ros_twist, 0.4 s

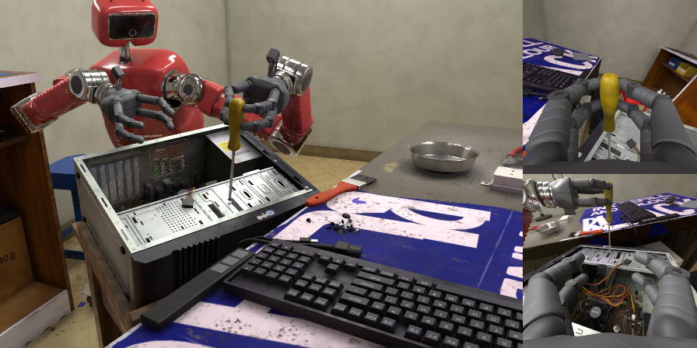R 584 411 867, 22 93 -31, 96 -27 -13, 70, tips 18 -43 146, 18 43 147, -18 43 147, -18 -43 147. L 654 653 923, 98 -9 -17, -5 -98 21, 19, tips 19 17 145, 18 -18 145, -18 -17 146, -18 17 145. Camera 1417 1043 1104, -86 -39 -33, -41 91 -2

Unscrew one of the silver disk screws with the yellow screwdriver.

right_twist: {linear: {x: 0.000, y: 0.000, z: 0.000}, angular: {x: 0.00, y: 0.00, z: 0.00}}
right_gripper: {position: 0.071}
right_thumb: {thumb_x: 0.000, thumb_y: 0.000, thumb_z: 0.000}
right_index: {index_x: 0.000, index_y: 0.000, index_z: 0.000}
right_middle: {middle_x: 0.000, middle_y: 0.000, middle_z: 0.000}
right_ring: {ring_x: 0.000, ring_y: 0.000, ring_z: 0.000}
left_twist: {linear: {x: -0.003, y: -0.002, z: -0.014}, angular: {x: 0.03, y: 0.01, z: 0.09}}
left_gripper: {position: 0.005}
left_thumb: {thumb_x: 0.000, thumb_y: 0.000, thumb_z: 0.000}
left_index: {index_x: 0.000, index_y: 0.000, index_z: 0.000}
left_middle: {middle_x: 0.000, middle_y: 0.000, middle_z: 0.000}
left_ring: {ring_x: 0.000, ring_y: 0.000, ring_z: 0.002}
